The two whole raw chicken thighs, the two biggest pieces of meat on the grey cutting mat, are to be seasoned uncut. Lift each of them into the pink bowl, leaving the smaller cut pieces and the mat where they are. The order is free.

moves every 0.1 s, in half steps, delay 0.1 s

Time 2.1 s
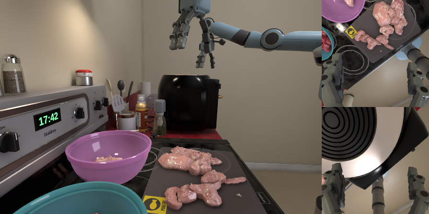C511 R567494508501600500576500565104e634461473 L522487373501600500575500566104e553450302

hold
L500502500
L497510502498498501500
R502498499 L492526505499494503500
L485544510499490506500
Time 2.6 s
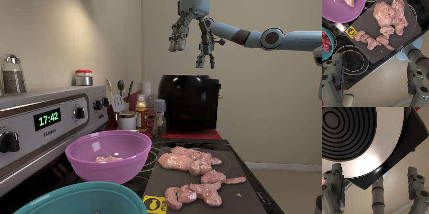C511 R567494508501600500576499565104e634461473 L522489373500600499575501567104e553450303

L478562514500488507500
L476576518501484509500e476588518
L477588527502478511500e481606522
L480598532503474512500e485610529
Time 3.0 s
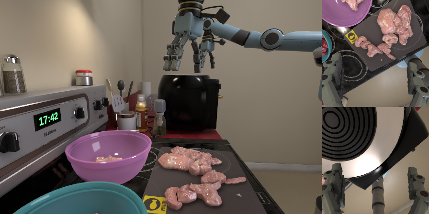C511 R567494508501600500576500565104e634461473 L516506377494600499565505576104e548470306

L486602538504472514500
L493606540507468514500
L502602544508466516500
L510598544510464515500
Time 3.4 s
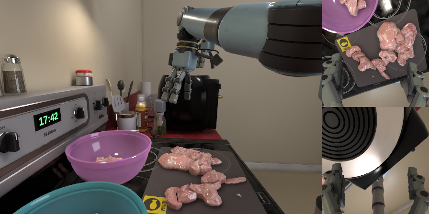C511 R567494508501600500576500565104e634462473 L514526384486599500549507587104e548489312

L516590542512462514500
L521580539512462511500
L525568534513464508500
L526556529511468510500
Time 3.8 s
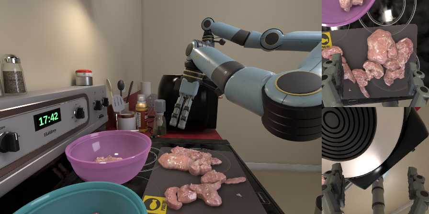C511 R567494508501600500576500565104e634461473 L518546394477597503520502598104e558518322

L524544522510472508500
L521532517508478505500
L516522513505484504500
L509512506504492502500
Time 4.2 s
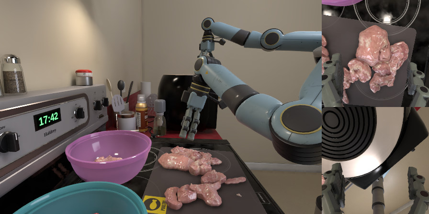C511 R567494508501600500576500565104e634461473 L522553397472596504504497600104e565528326

L504504502
L502500499500500500500
hold
hold
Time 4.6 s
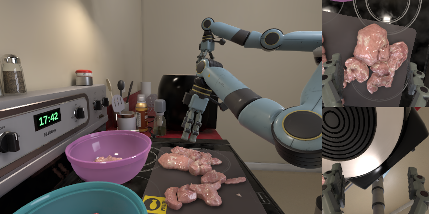C511 R567494508501600500576500565104e634461473 L523554398471596504501496600104e567530328

L494508502497500499500
L484522501494498499500
L474540500492498498500
L467554500489498498500
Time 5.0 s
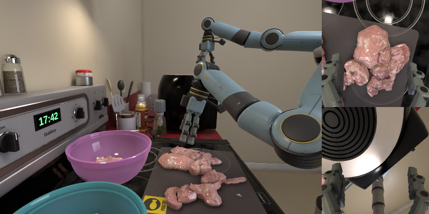C511 R567494508501600500576500565104e634461473 L520559398472596500501500600104e569533332

L465564501489498498500
L467568500490498499500
L476560499
L484546498498500501500
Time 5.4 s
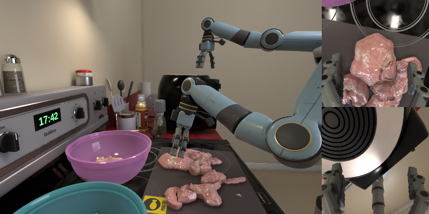C511 R567494508501600500576500565104e634461473 L514572398475596493500507600104e572538339

L491534497
L493526497501500502460
L497518499500500500460
L500508500500500500460
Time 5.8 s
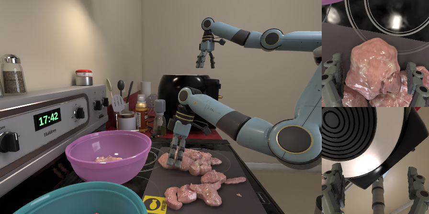C511 R567494508501600500576500565104e634461473 L512579398475596493500507600093e574539340

L500502500498500501460
L500500500501500502490
L503502501500500500490
L502500499500500500490
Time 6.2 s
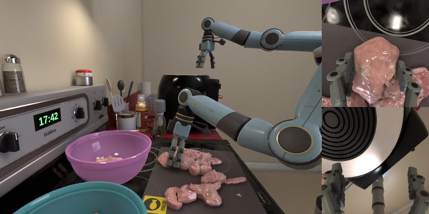C511 R567494508501600500576500565104e634461473 L512579398474596493500507600074e574540340

L500500500500500500490
L500502500500500500490
L500500500500500500490
L502500499500500500490
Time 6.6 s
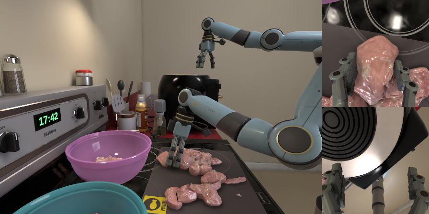C511 R567494508501600500576500565104e634461473 L512579398474596493500508600064e574540340

L500502500502498499490
L500502500502498499490
L500500500500500500490
L502500499500500500490
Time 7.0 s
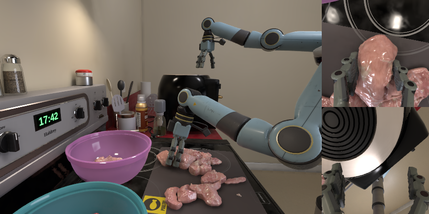C511 R567494508501600500576500565104e634461473 L512579398474596493500507600058e574540340

L503500501501500502490
L500500500501500502490
L500500500500500500490
L500494500500500500490
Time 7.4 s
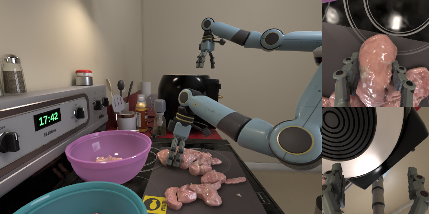C511 R567494508501600500576500565104e634461473 L512579398474596493500507600053e574540340

L502482499500500500490
L502460499501500502490
L500436500501500502490
L496414498504500502490
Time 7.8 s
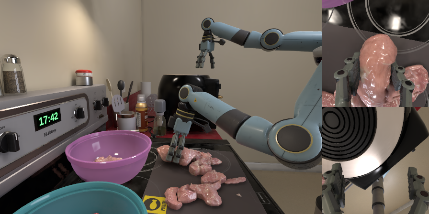C511 R567494508501600500576500565104e634461473 L512574398473596494500506600049e573539339

L485400495504502502490
L475396490504502502490
L462402486504500502490
L459416484504500502490
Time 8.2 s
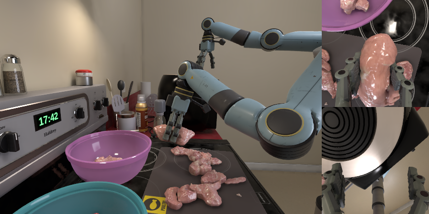C511 R567494508501600500576500565104e634461473 L508554396471596497500504600045e564530336

L465438487
L477460491
L491480497501500502500
L497494499
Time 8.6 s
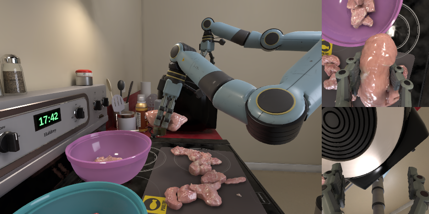C511 R567494508501600500576500565104e634461473 L501543394471596498500502600044e555521333

hold
hold
L486496493503500501490
L465496487504500502500
L436496475505502504500
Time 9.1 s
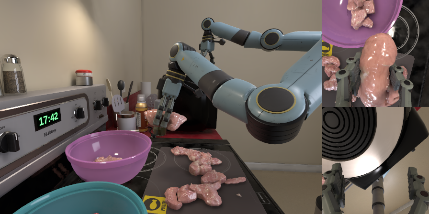C511 R567494508501600500576500565104e634461473 L499543393470595499500501600042e554519331

L414494468504502507490
L401492462507502507490
L396494461507500507490
L394502459505500508500
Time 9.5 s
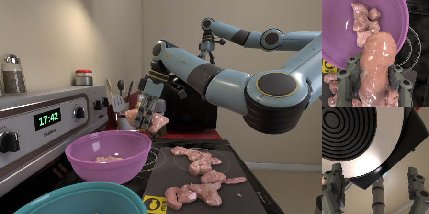C511 R567494508501600500576500565104e634461473 L480542386467594503501498600039e550512329

L400516460505500508500
L421548470504500507500
L445576481
L471582493
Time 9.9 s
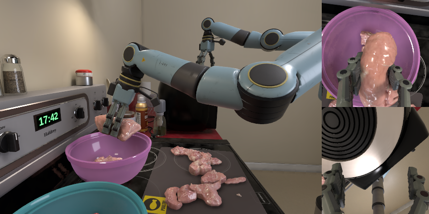C511 R567494508500600500576500565104e634462473 L463547380464593506502494600039e548511333

L487570499
L498554501
L500538500501500502490
L501520502
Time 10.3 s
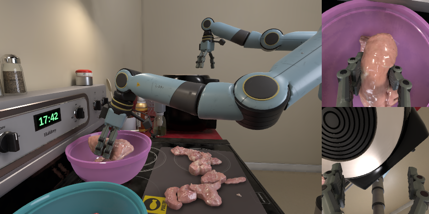C511 R567494508501600500576500565104e634461473 L458564379463593506502494600038e550516338

hold
hold
hold
L502498499
hold
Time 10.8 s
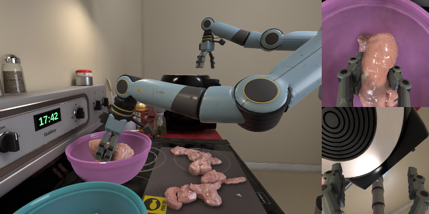C511 R567494508501600500576500565104e634461473 L458566379463593506502494600036e550517339

L502498499500500500504
hold
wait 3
L503494501
hold
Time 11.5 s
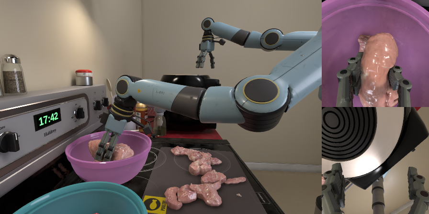C511 R567494508501600500576500565104e634461473 L458566379463593506502494600038e550517339

hold
hold
L502496499500500500532
L502494499
L502492499
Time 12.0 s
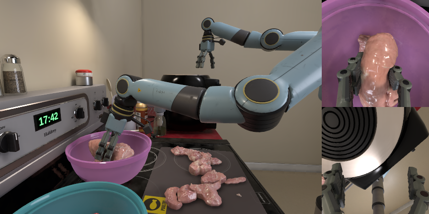C511 R567494508501600500576500565104e634461473 L458566379463593506502494600038e550517338

L502490499
L504480499500502500500
L509468499
L516446499499504498500
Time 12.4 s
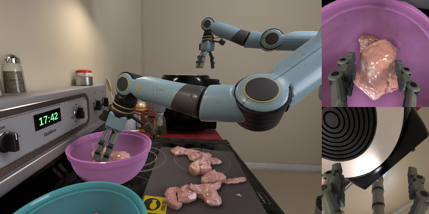C511 R567494508501600500576500565104e634461473 L459563379463593506502495600070e550515336

L522428497499508498527
L534414501501510497500
L551414505501510497500
L575434516501512497500
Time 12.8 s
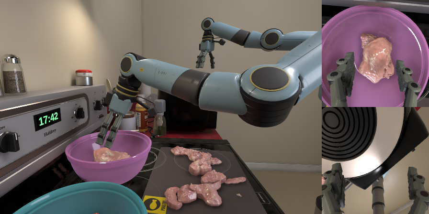C511 R567494508501600500576500565104e634461473 L463549379463593507507495600078e549511330

L595462524499516496500
L605488532499518496500
L608502534499518496500
L608508534499518496500
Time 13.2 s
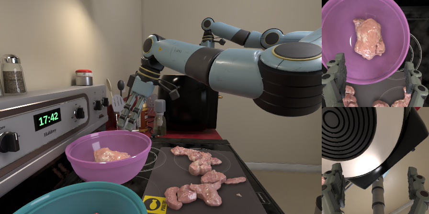C511 R567494508501600500576500565104e634461473 L481540383465593511517495598097e550503317

L608508534499518496500
L608508534498518494500
L607510535498518494500
L607514535499518496500
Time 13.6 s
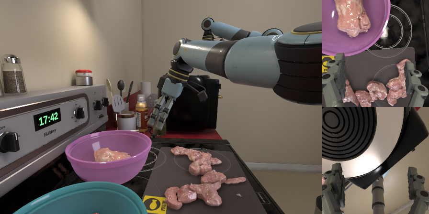C511 R567494508501600500576500565104e634461473 L506541391468594514530496595097e553500310

L606518534499518496500
L605524532499516496500
L600530533499516496500
L595536531501514497500
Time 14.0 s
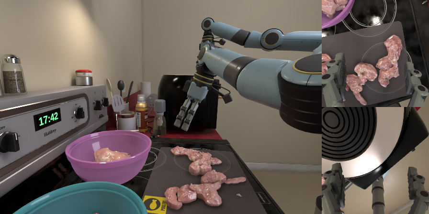C511 R567494508501600500576499565104e634461473 L528546398472594517541496591097e561517315

L586536530499512498500
L567528523499510498500
L548518514499506498500
L523510506
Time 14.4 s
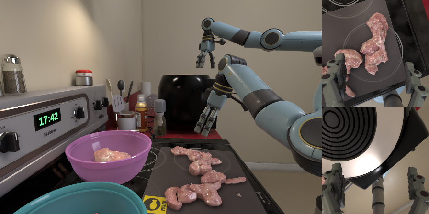C511 R567494508501600500576500565104e634461473 L543552404474595519549496587097e574534324

hold
hold
hold
hold
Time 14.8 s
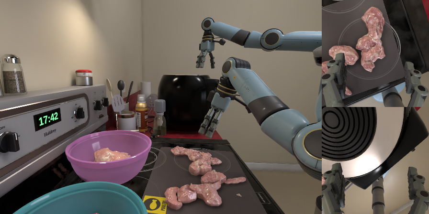C511 R567494508501600500576500565104e634461473 L546553404475595519549496587097e578538327

hold
L494510502497502499500
L486524504494502499500
L475542509490500499500
L467556512487500502500
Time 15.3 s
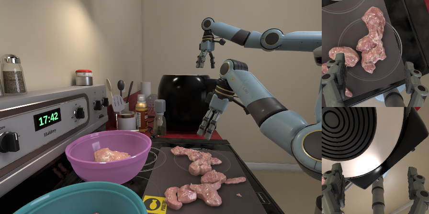C511 R567494508501600500576500565104e634461473 L544557405476596516550498586097e581541331

L465568513487500502500
L467572512487500502500
L477562508
L484548505
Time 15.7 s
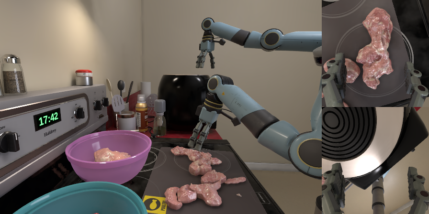C511 R567494508501600500576500565104e634461473 L537570408476597508551505586097e587546340

L489536502
L493528500501500502460
L496518501501500502460
L500508500501498502460
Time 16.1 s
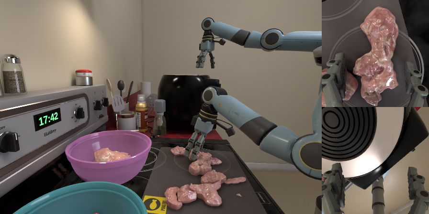C511 R567494508501600500576500565104e634461473 L534579408476597507551507586093e590547341

L503502501500498500460
L503500501500500500460
L500500500500500500490
L500500500500500500490
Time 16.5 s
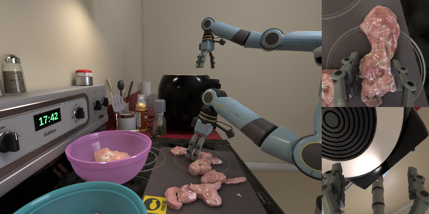C511 R567494508501600500576500565104e634461473 L535579408475597507550507586054e590547341

L500502500500500500490
L500500500500500500490
L499502498500500500490
L499502498500500500490
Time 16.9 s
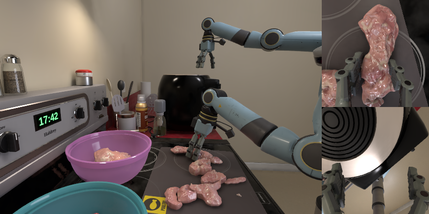C511 R567494508501600500576500565104e634461473 L535579409475597507550507586048e590547341

L499500498500500500490
L499502498500500500490
L500500500500500500490
L502498499500500500490
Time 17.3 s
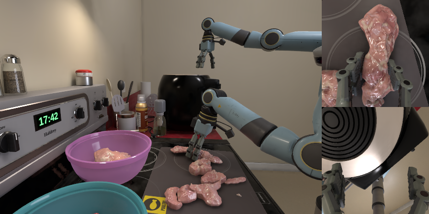C511 R567494508501600500576500565104e634461473 L534579408476597507550506586042e590547341

L502488499501500502490
L500474500503500501490
L501454502504500502490
L500438500506502501500
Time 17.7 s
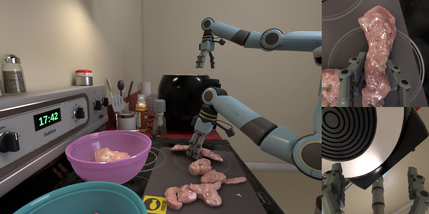C511 R567494508501600500576500565104e634461473 L534576408475597508550506586031e588546340

L496418498507502500500
L491404497508502502500
L481402493507500503500
L472404490504500502500
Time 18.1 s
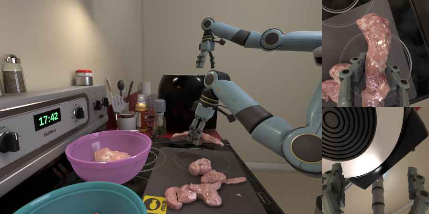C511 R567494508501600500576500565104e634461473 L533561408474596513551502586029e579541337

L467410486
L464422485502500503500
L471442488
L482460490
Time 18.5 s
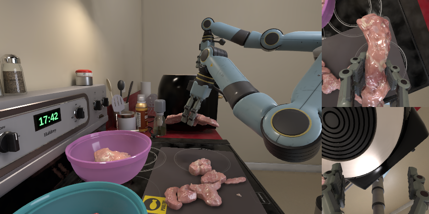C511 R567494508501600500576500565104e634461473 L526541405472595515551502586029e561526331

L492478495
hold
L500498500
hold
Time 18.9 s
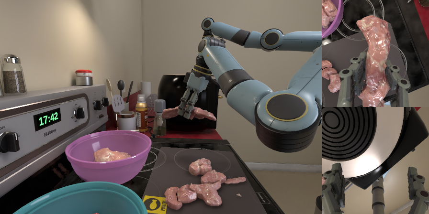C511 R567494508501600500576500565104e634461473 L524538405472595515551501586029e559523330

hold
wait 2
L486498493
L467498486499500503500
L442496473498500504500
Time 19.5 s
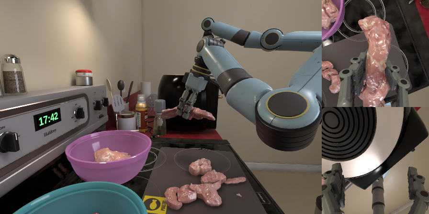C511 R567494508501600500576500565104e634461473 L522538404471595515551502586028e558522329

L422496465498500504500
L407494460496500505500
L401494457494498506500
L399494456494498506500
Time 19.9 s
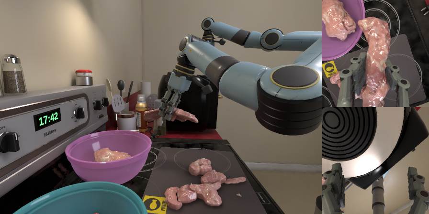C511 R567494508500600500576500565104e634461473 L504537396469594512551505586028e553512322

L399494456495498508500
L399494456495498508500
L398494457495498508500
L399504459495498508500
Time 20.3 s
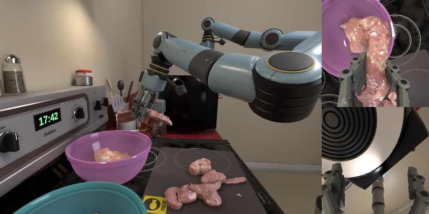C511 R567494508500600500576500565104e634462473 L480537386466594509549510586028e549507323

L404520460495498508500
L424548468
L447572482
L471576493498500504500
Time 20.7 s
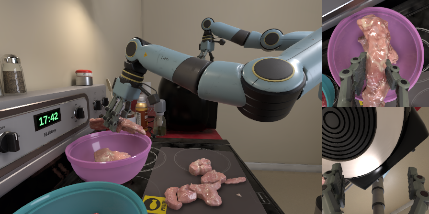C511 R566494508500600500576500565104e634462473 L465544379464593507549512586028e548508329

L489566498
L497550499
L498536501
L500518500
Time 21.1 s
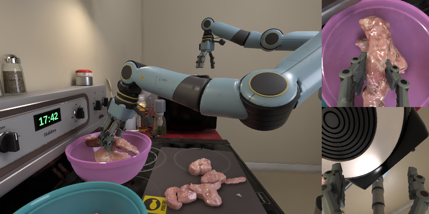C511 R567494508501600500576500565104e634461473 L462559379463593506549514586028e550515334

hold
L503498501
hold
hold
L501496502500500500540
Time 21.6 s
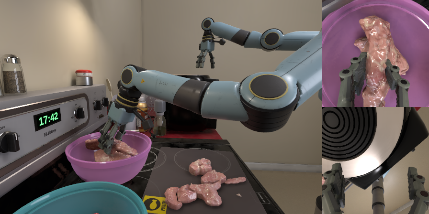C511 R567494508501600500576500565104e634461473 L462559379463593506549514586028e550515334

L501494502500500500540
L502492499500500500535
L502490499
L506482498498500501500
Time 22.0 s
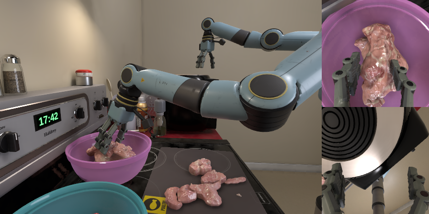C511 R567494508501600500576500565104e634461473 L462559379463593506549514586062e550515334

L509468499498498504500
L517446496496498505500
L524426494493498504534
L542416492492500505500
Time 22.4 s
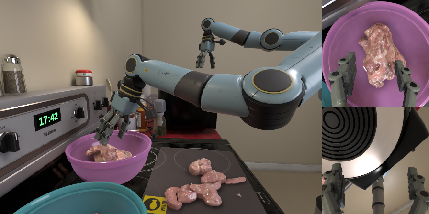C511 R567494508501600500576500565104e634461473 L464550379460592503547517586072e550513331

L558414491490498507500
L577428486486496507500
L592446483481496508500
L596462483480496506500
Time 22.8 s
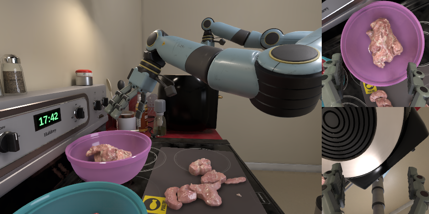C511 R567494508501600500576500565104e634461473 L477533376454589494544528585104e549504320

L592472483482496505500
L572482486485498503500
L550488489488498500500
L524494494
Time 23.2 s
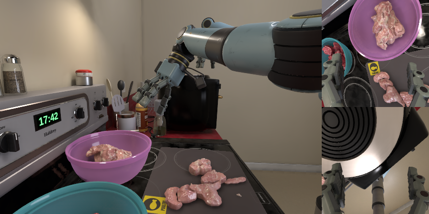C511 R567494508501600500576500565104e634461473 L494528374450585483540541582104e550494311

hold
L501500497
hold
hold
